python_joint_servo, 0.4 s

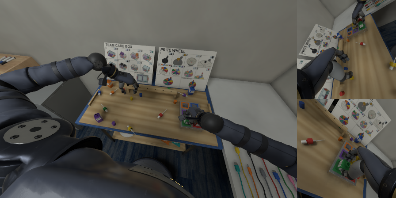R joints 58 42 -85 125 26 -76 72, 454 -88 82, 1 0 -100, 97 24 1, 29, tips 15 25 124, 24 69 125, 6 69 125, -10 43 56, -22 42 51. L joints 54 82 -58 122 97 -54 -21, 430 280 193, 0 0 -100, -57 82 0, 39, tips 15 -20 124, 24 -74 126, 6 -74 126, -10 -40 66, -22 -39 59. Torso joints 721. Base. Head 23 53. Camera 119 29 625, 56 24 -79, 39 -92 0
right.servo_j([1.014, 0.737, -1.481, 2.175, 0.448, -1.328, 1.254])
right.gripper.move(0.029)
right.move_thumb(0.015, 0.025, 0.124)
right.move_index(0.024, 0.069, 0.125)
right.move_middle(0.006, 0.069, 0.125)
right.move_ring(-0.010, 0.043, 0.056)
right.move_little(-0.022, 0.042, 0.051)
left.servo_j([0.944, 1.434, -1.011, 2.123, 1.686, -0.948, -0.369])
left.gripper.move(0.039)
left.move_thumb(0.015, -0.020, 0.124)
left.move_index(0.024, -0.074, 0.126)
left.move_middle(0.006, -0.074, 0.126)
left.move_ring(-0.010, -0.040, 0.066)
left.move_little(-0.022, -0.039, 0.059)
torso.move(0.721)
base.move(0.000, 0.000, 0.000)
head.move(0.400, 0.918)

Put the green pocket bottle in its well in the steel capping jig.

right.servo_j([0.995, 0.735, -1.489, 2.158, 0.423, -1.309, 1.256])
right.gripper.move(0.014)
right.move_thumb(0.015, 0.033, 0.122)
right.move_index(0.023, 0.065, 0.124)
right.move_middle(0.006, 0.065, 0.124)
right.move_little(-0.021, 0.042, 0.051)
left.move_index(0.024, -0.075, 0.126)
left.move_middle(0.006, -0.075, 0.126)
left.move_ring(-0.010, -0.040, 0.065)
left.move_little(-0.022, -0.040, 0.059)
